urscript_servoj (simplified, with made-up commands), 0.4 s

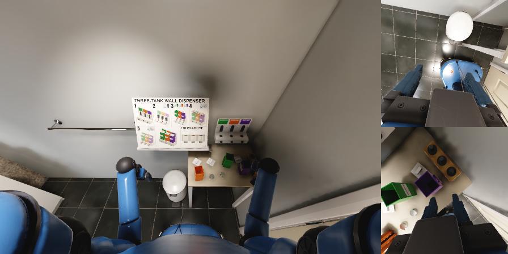R joints 23 -3 115 -3 -89 6, 453 -387 175, 32 -19 -93, -50 -86 0, 35. L joints 17 -8 121 2 -107 -16, 383 300 166, 10 0 -99, 0 -100 0, 94. Torso joints 800. Base. Camera 112 3 925, 67 2 -74, 3 -100 0
right: servoj([0.4081, -0.0571, 2.0034, -0.0450, -1.5618, 0.1095])
right: rq_move(159)
left: servoj([0.2957, -0.1436, 2.1100, 0.0338, -1.8698, -0.2856])
left: rq_move(0)
set_torso([0.800])
set_base([0.000, 0.000, 0.0000])

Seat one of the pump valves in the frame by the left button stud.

right: servoj([0.4093, -0.0610, 2.0102, -0.0438, -1.5626, 0.1084])
left: servoj([0.2986, -0.1477, 2.1154, 0.0348, -1.8696, -0.2882])
set_base([0.016, -0.002, 0.0265])
